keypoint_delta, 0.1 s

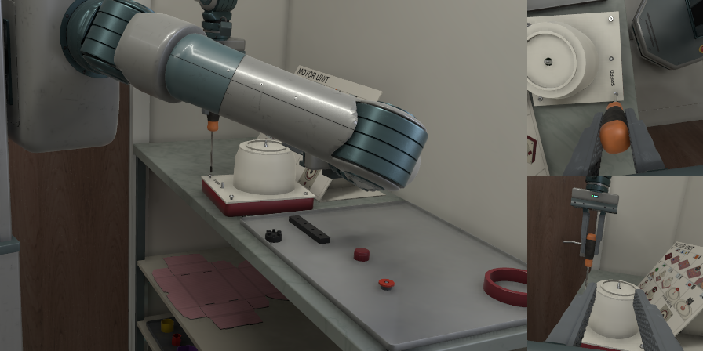R 95 356 1478, -42 5 91, 91 0 42, 50. L -99 346 1703, 0 100 0, -90 0 -43, 29. Base. Camera 554, 2 28 96, 100 -5 0

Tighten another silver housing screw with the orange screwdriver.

R500500500 L500500500509500504491499496 B500500500
